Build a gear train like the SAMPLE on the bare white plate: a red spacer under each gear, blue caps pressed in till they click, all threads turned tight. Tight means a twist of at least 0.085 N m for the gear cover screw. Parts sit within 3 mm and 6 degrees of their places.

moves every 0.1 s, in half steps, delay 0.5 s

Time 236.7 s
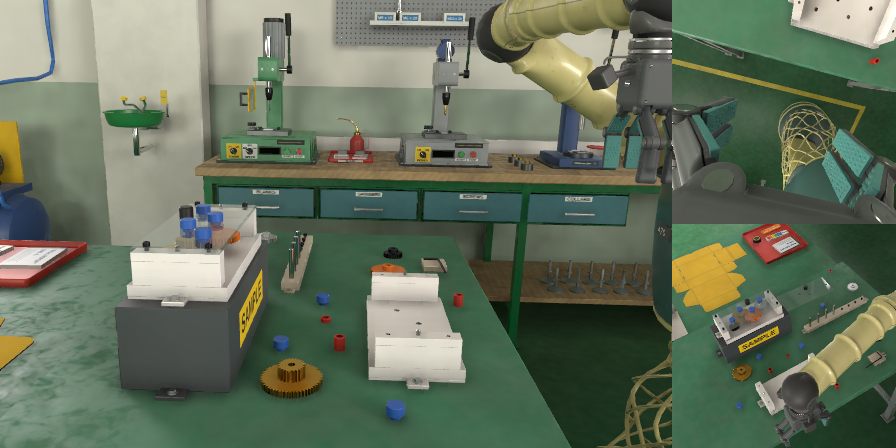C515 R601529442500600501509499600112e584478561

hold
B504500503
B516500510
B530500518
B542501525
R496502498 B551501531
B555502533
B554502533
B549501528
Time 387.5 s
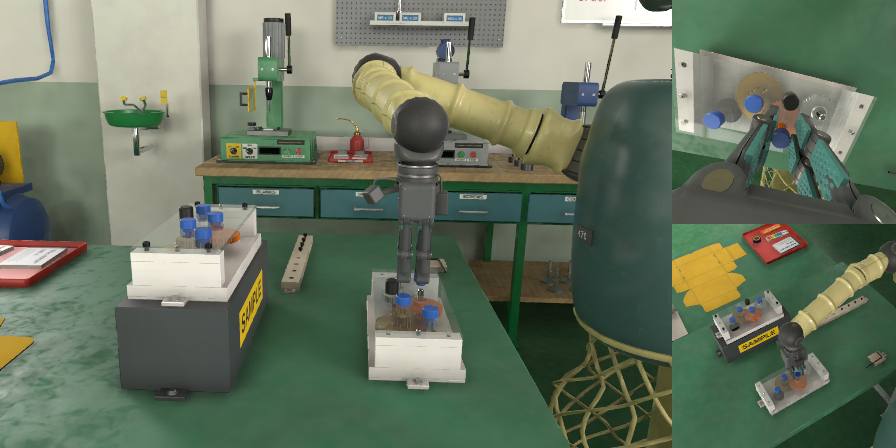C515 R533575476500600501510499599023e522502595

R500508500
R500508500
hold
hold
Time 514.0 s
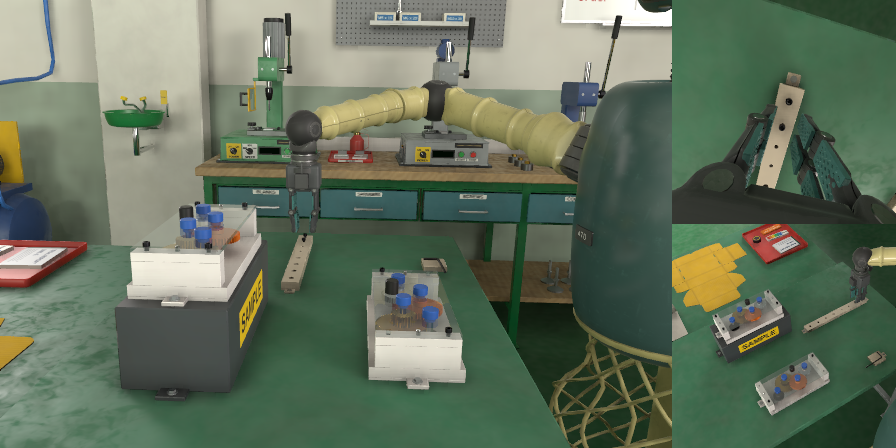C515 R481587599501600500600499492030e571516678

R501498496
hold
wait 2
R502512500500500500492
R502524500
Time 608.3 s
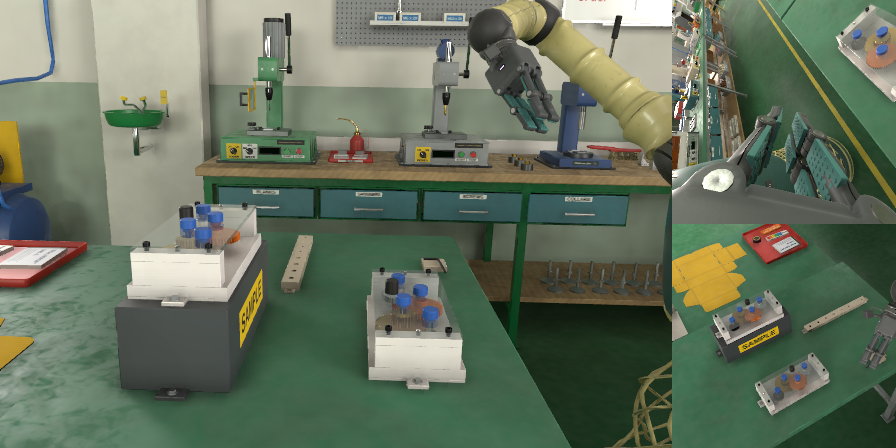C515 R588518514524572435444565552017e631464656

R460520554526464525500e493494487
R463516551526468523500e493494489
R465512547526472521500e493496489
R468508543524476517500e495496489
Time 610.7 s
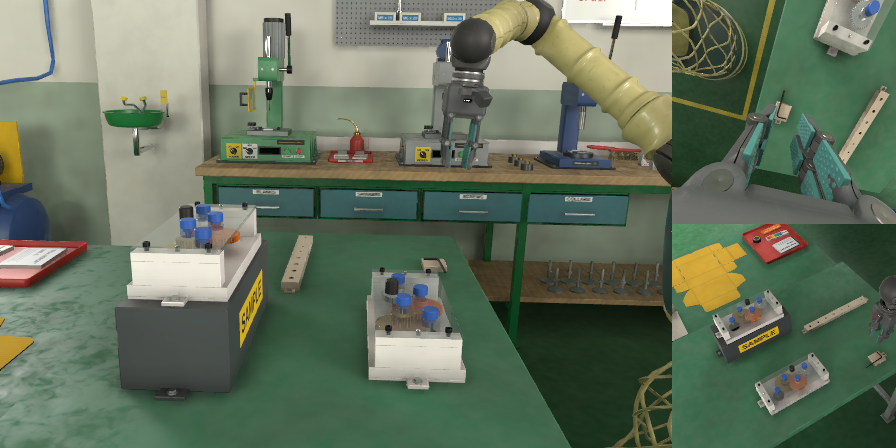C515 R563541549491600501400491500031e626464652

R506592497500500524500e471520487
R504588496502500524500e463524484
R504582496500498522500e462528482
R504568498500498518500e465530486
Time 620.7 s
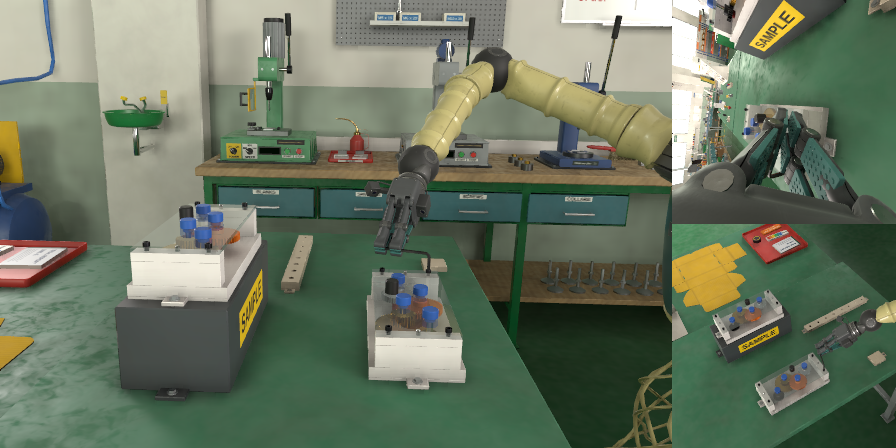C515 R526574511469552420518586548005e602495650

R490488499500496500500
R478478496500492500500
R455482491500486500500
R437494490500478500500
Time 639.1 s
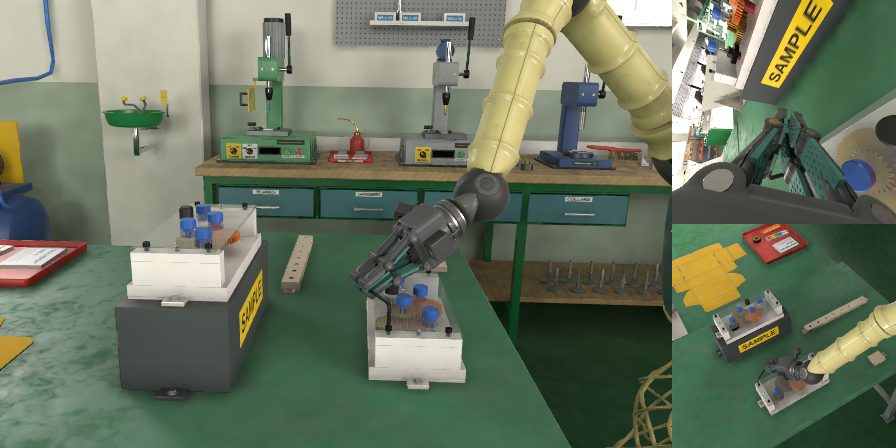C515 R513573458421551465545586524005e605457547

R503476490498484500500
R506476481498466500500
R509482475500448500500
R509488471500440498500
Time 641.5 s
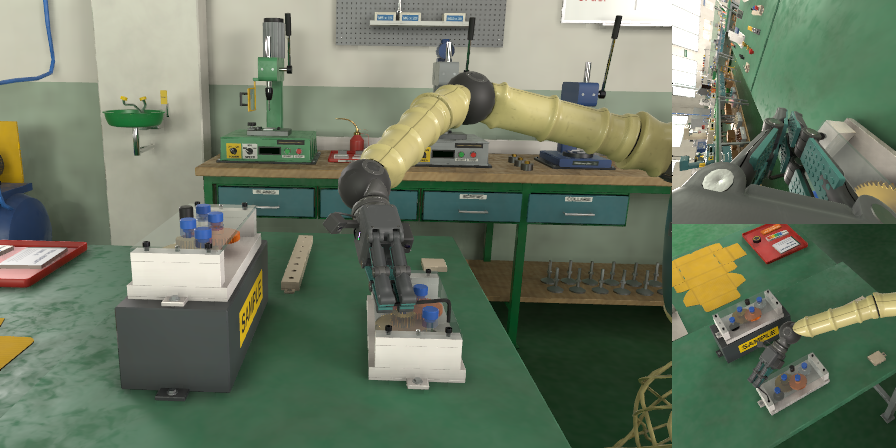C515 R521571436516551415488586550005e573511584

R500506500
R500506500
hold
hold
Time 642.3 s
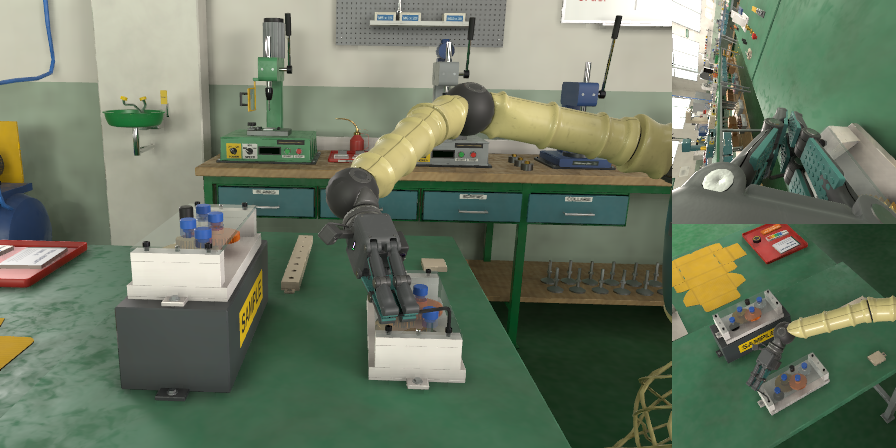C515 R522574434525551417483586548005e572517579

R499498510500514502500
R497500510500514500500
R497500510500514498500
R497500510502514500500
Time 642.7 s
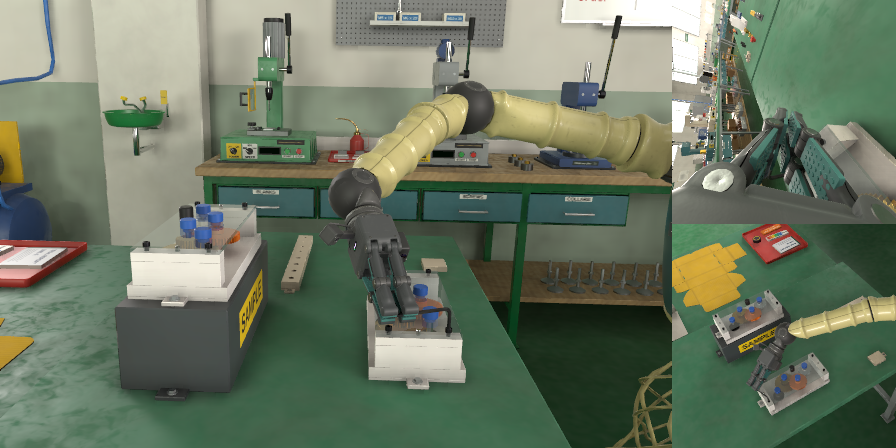C515 R522574435521551416485586548005e572516580

R497500510502514500500
R497500508
R498500504500504500500
hold
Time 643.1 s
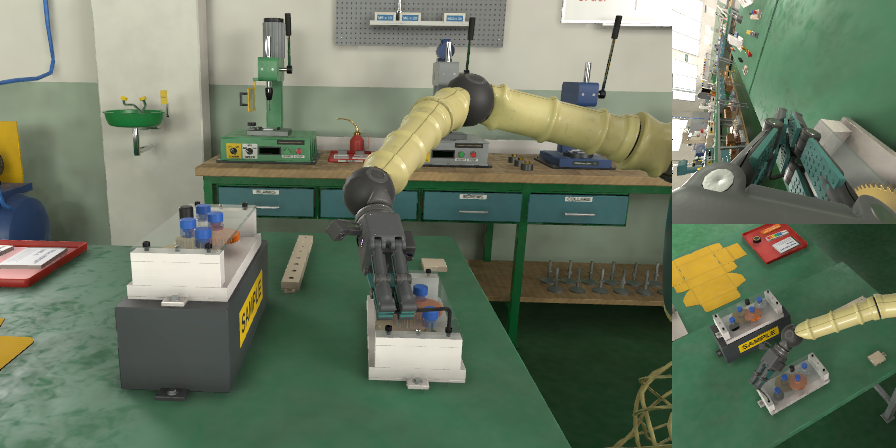C515 R521574437511550414490587549005e573512585

hold
R499498506502506500500
R501498512502514500500
R501498514500516500500
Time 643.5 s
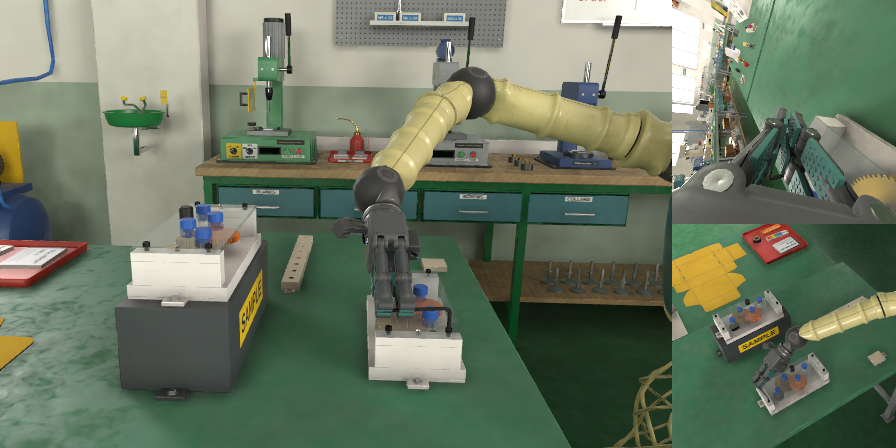C515 R521574438505550414494586550005e574509588

R501498512500514500500
R501500512502512498500
R501500514502514498500
R503498514500514500500
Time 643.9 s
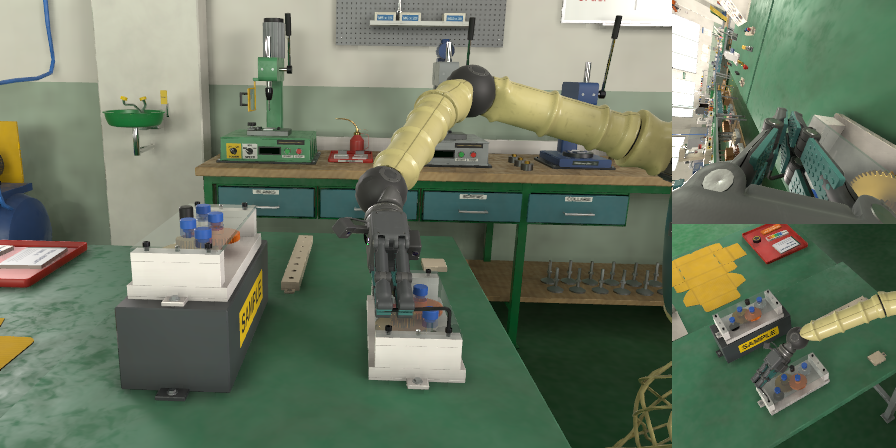C515 R521574439501551414496586550005e574507589

R501498514500514500500
R501498510
hold
hold
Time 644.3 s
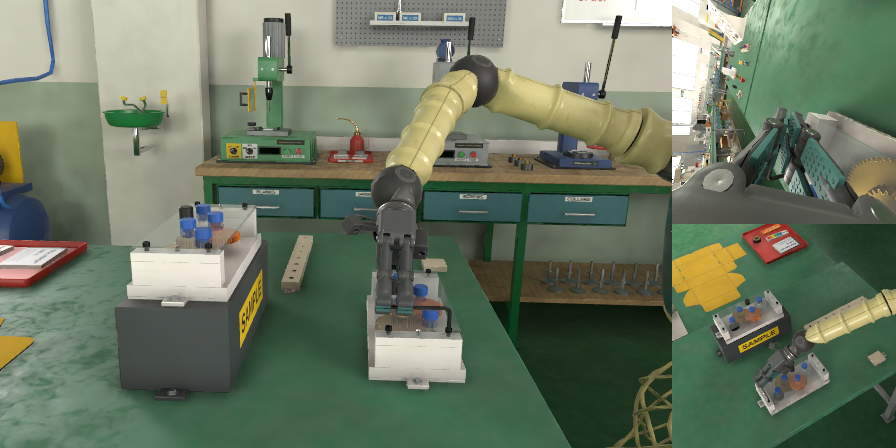C515 R522574442491551414502586551005e576502591

R498498498500494498500
R499498492500488500500
R499490492500490500500
R498482496500494500500
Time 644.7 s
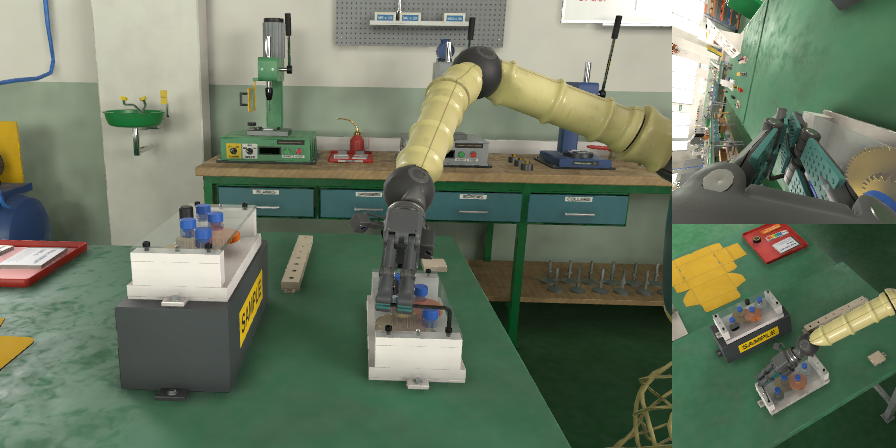C515 R522574443484550415505586550005e578497592

R500484498
hold
hold
hold
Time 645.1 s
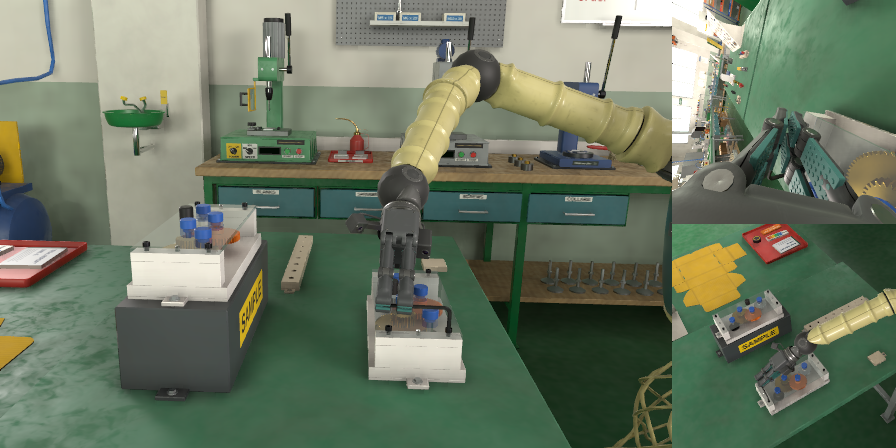C515 R522574442489551414503586551005e577499591

hold
hold
hold
R502498500
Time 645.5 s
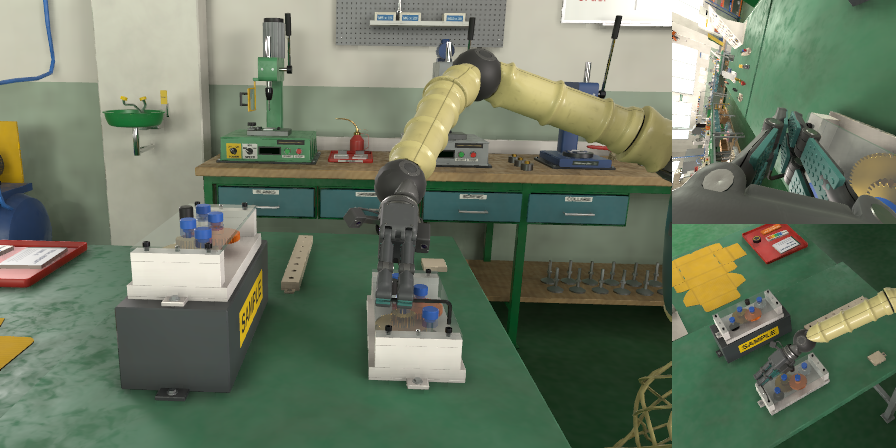C515 R522572442490551414502586551005e578498591

hold
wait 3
Re495514508
R500500498e493524511
Re495522512
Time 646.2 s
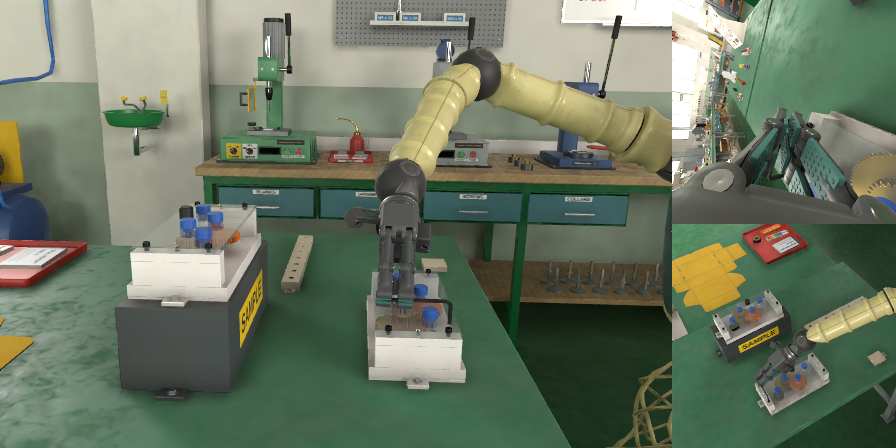C515 R522572442490551414502586551005e578498591

R500500500e495522512
Re497518514
R505488511502498504500
R510476525507492509500
R521474552518482516500e523450532
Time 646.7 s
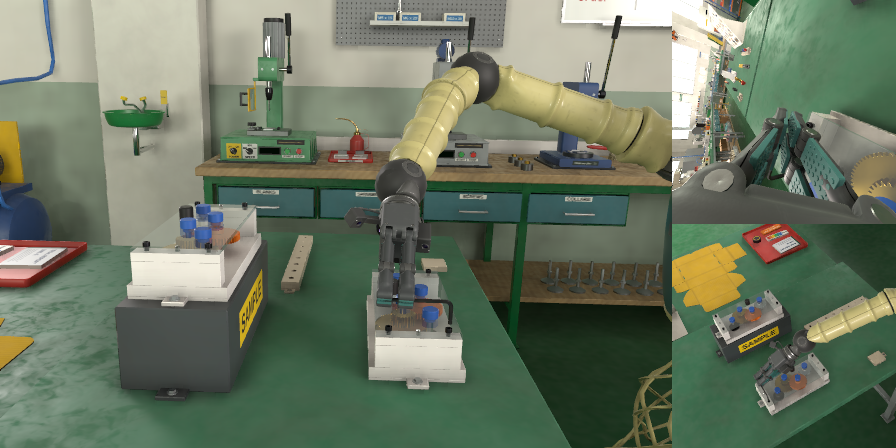C515 R522572442490551414502586551005e577502593

R532482582530472525500
R536484598533466529500
R538484600535466530500
R540484601537464532500
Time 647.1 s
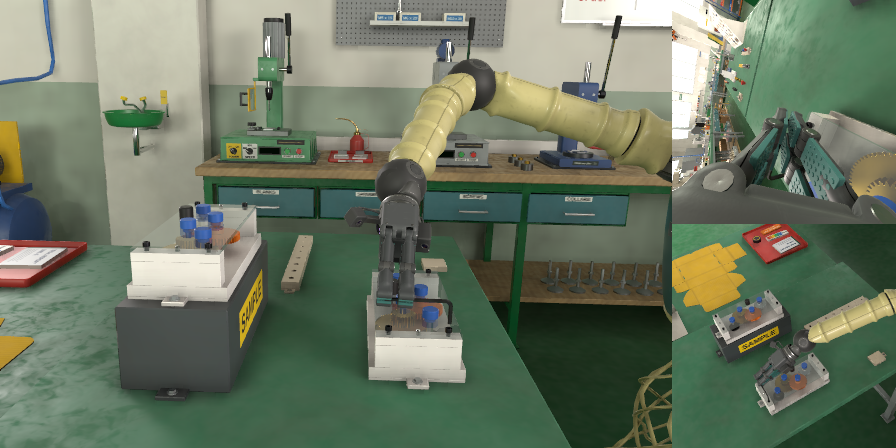C515 R522570443490551415499586552005e577501596

R540486601537464532500e551426537
R538486602537466532500e552432537
R538488602537466532500e557430532
R538494602537464530500
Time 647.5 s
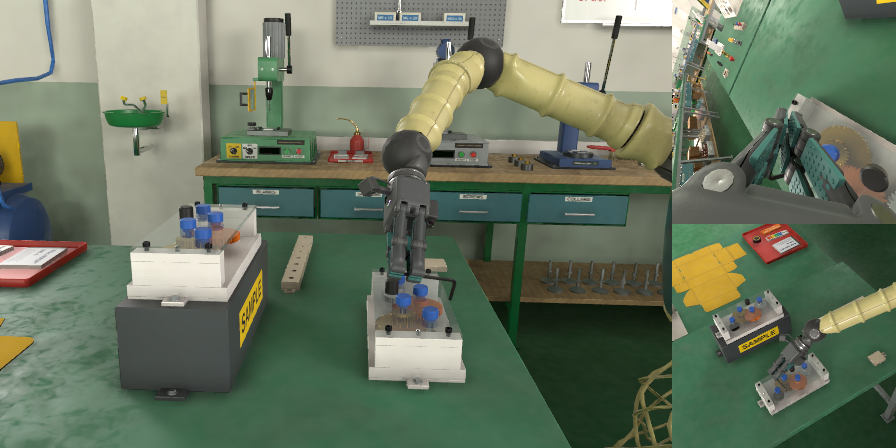C515 R529566462495566425471571565005e586485606

R538500602537464530500
R538510602537466532500
R538518600537466532500e563438512
R538522600537466532500e561442508
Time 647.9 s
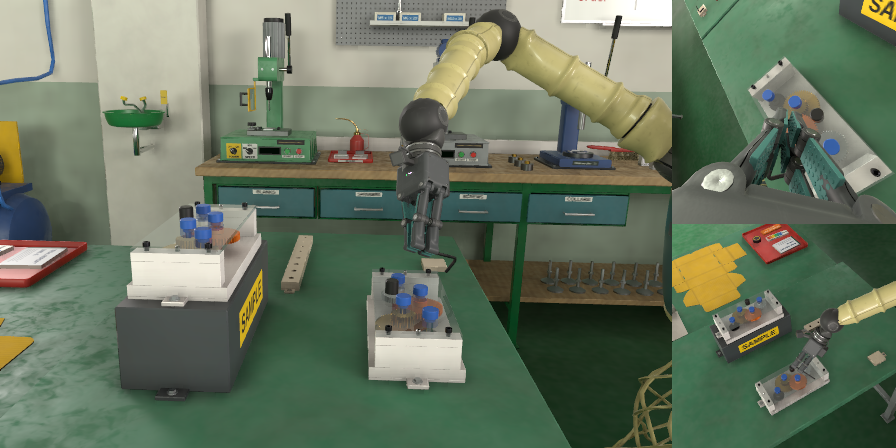C515 R537564481493581441443545568005e594474613

R536522600537466532500e566438501
R538522600537466532500e567438493
R538522600537468530500e562450500
R536522598535468530500e561452496
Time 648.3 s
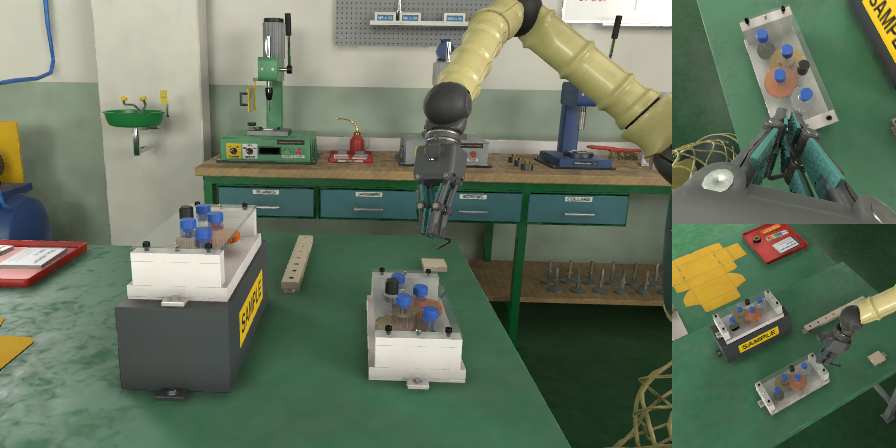C515 R546565507483592464417506555005e611456621

R534524598535468532500e556454488
R529534573528474525500e527476489
R518546542517486514500e490506495
R506562521510494505500e460528500
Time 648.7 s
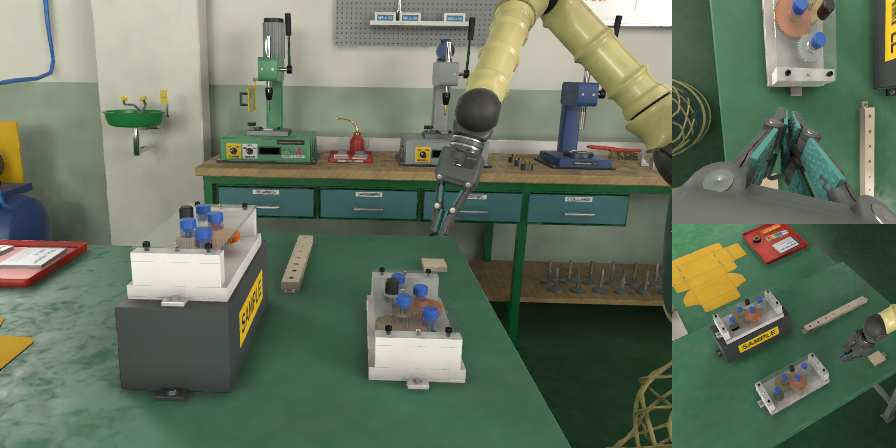C515 R553569526469593479409477533005e622447622

R501568506
R502562500
R502552500
R502532500
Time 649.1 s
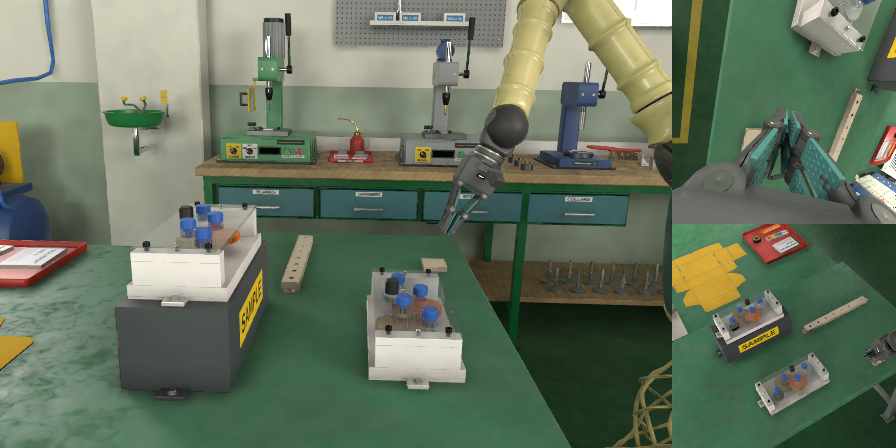C515 R560575546452587491412452504005e633439622

hold
R502500498
hold
hold
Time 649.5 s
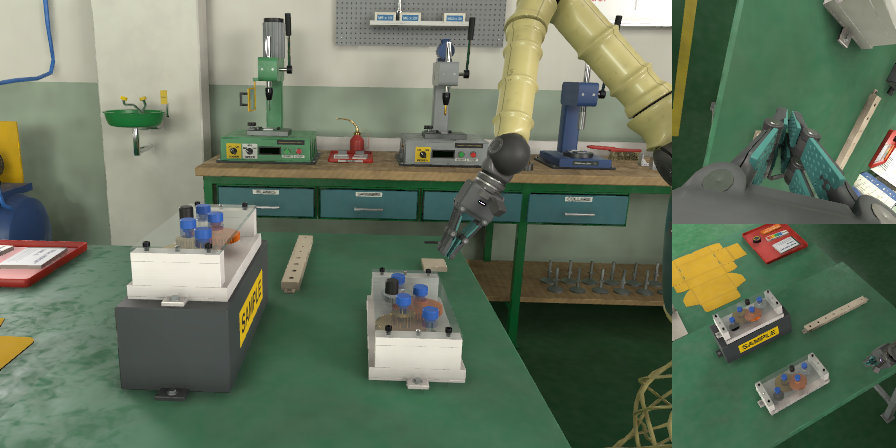C515 R561589548450587494413450499005e622447622

R498508500
R500518500
R500518500
R500514500
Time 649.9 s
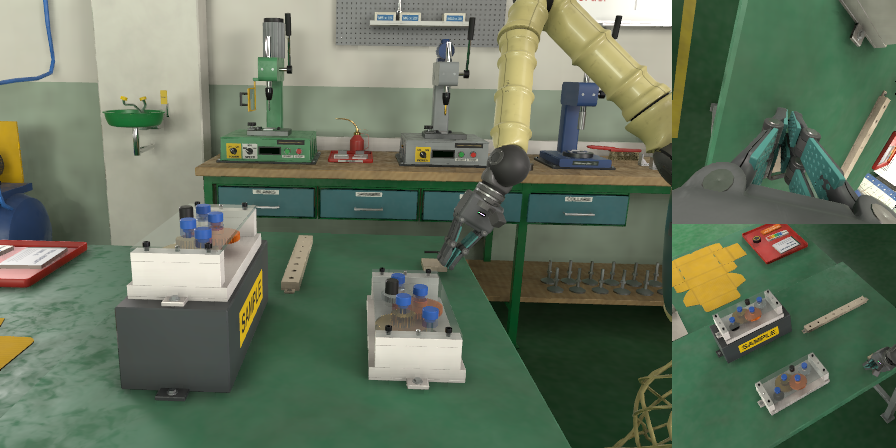C515 R561593548450587494413450500005e618451623

R500506498500500502500
R500502498
hold
hold
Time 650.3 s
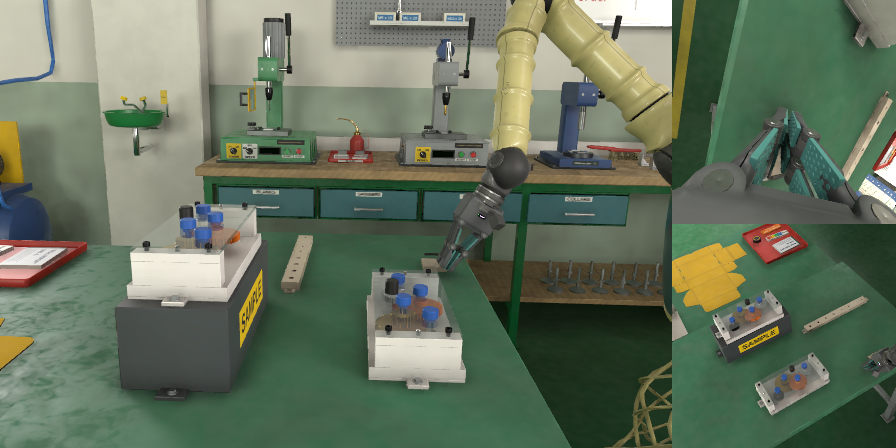C515 R561595548450587494413450500005e617452623

R502502500
hold
R500502500
hold
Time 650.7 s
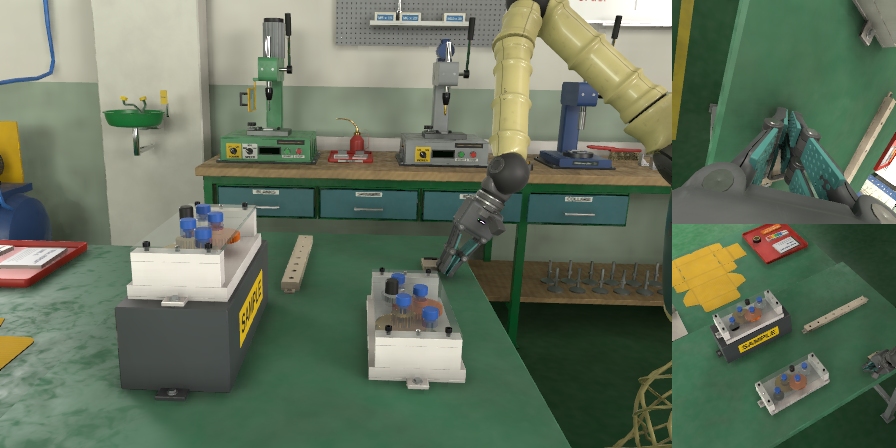C515 R561597548450586493414450500005e615454624

hold
R500502498500500500510
R500502498500500500504
R502496500
R508484501
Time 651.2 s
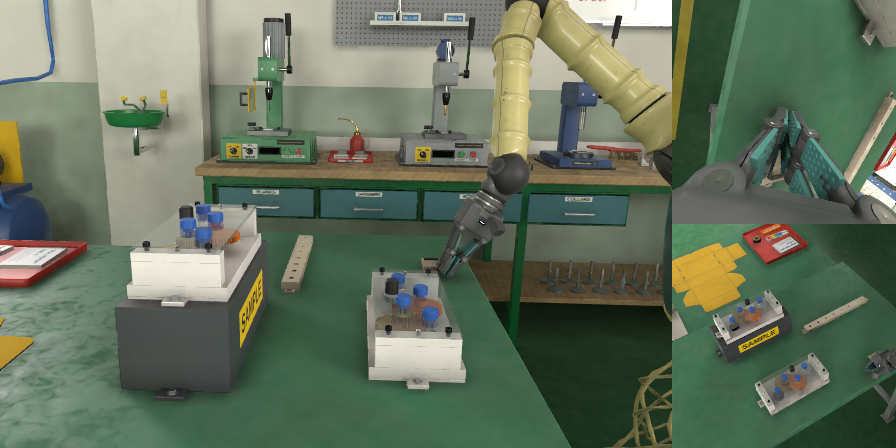C515 R561597548450586493414450500005e615455624

R516470502500500498540
R518456500501500494540
R516448502501500488540
R508446501504500482540e557446478
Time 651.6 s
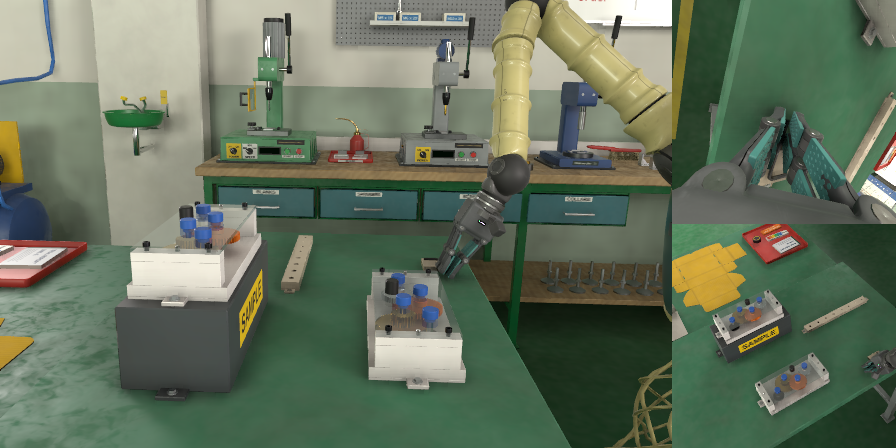C515 R561597548450586494414450500011e614455624

R502446500504500478540e538480520
R500444500503500474540e519518568
R500430502503500468535e509538585
R502418500506500462500e505536569
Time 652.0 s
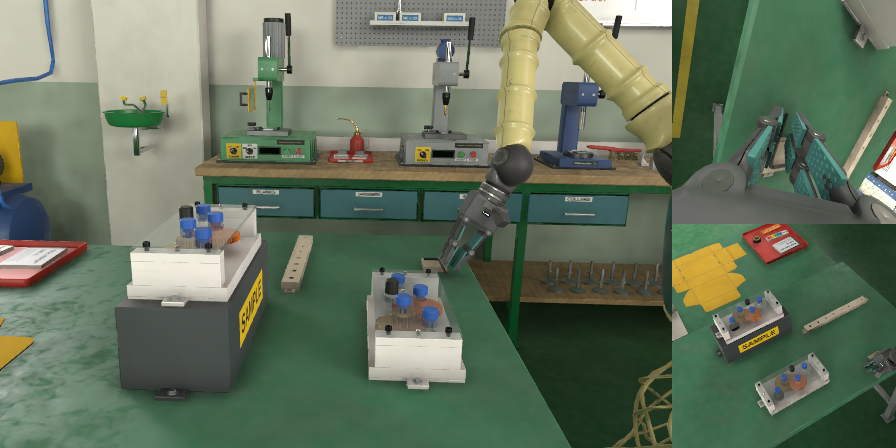C515 R564591549451587494413451499024e621448623

R504414498506498460500
R504422496504498464500
R502438498503500472500
R502460500504500480500
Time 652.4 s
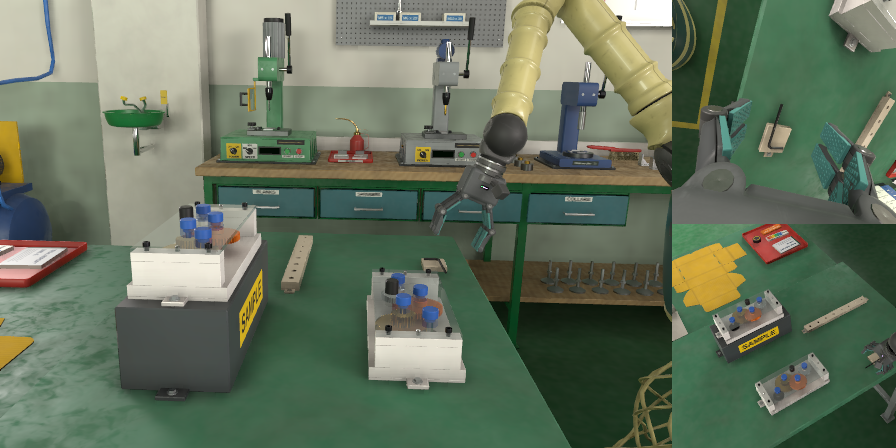C515 R565579549465594496406465498097e630443627

R500482498
R500494498500500496500
hold
R500500500
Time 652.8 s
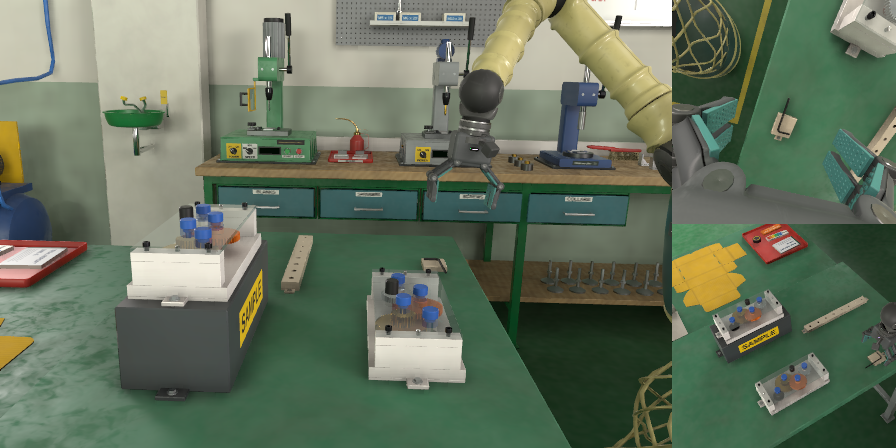C515 R566561549491600499400491497112e631449638

hold
hold
R498500500
R498502500
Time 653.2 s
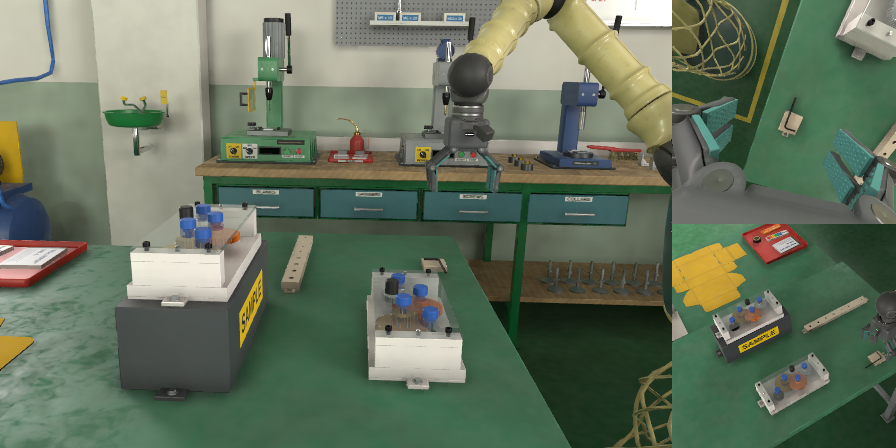C515 R566556549500600501400500496112e630449638

hold
hold
hold
hold
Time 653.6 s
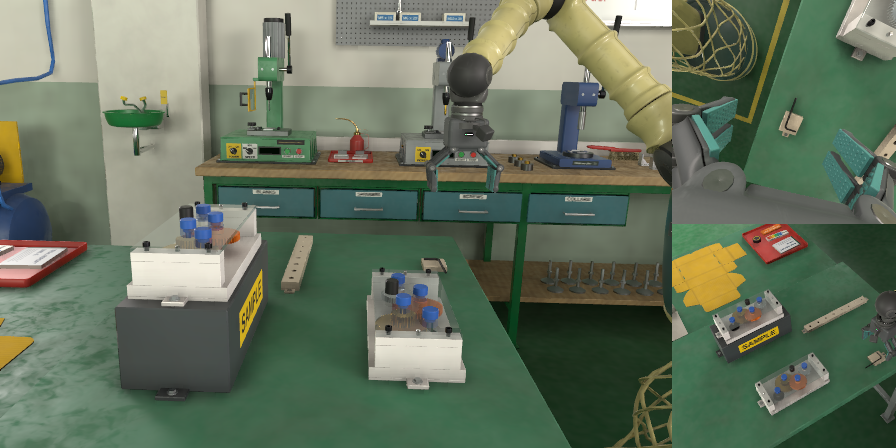C515 R566556549500600501400500497112e630449637

hold
hold
hold
hold
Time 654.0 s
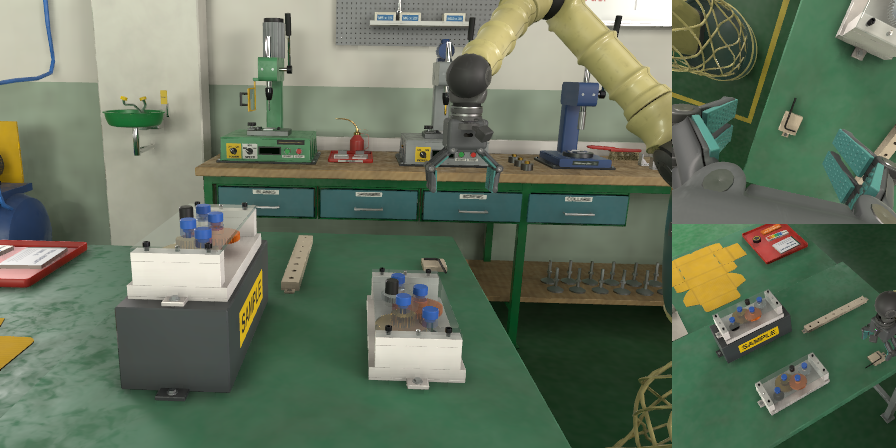C515 R566556549500600501400500497112e630450637

hold
hold
hold
hold
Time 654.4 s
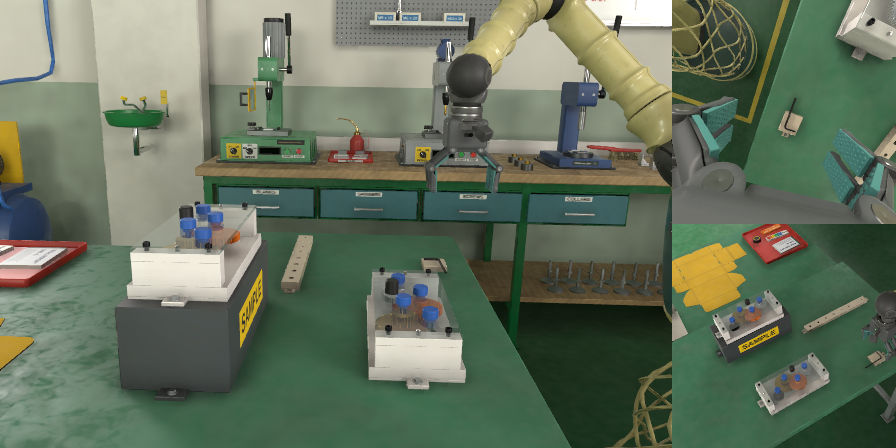C515 R566556549500600501400500497112e630449637

hold
hold
hold
hold
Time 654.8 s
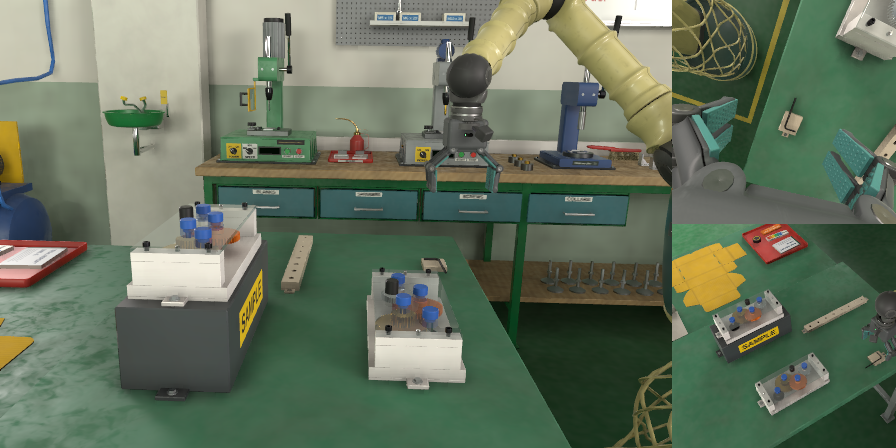C515 R566556549500600501400500497112e630449637

done
